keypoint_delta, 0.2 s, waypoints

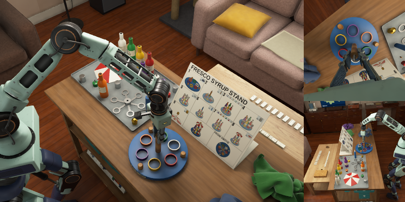R 19 1044 697, 0 100 0, -45 0 89, 24. Base. Camera 1184, -1 76 65, 100 1 0

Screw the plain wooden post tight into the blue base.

R499502501490499522513500479 B500500500
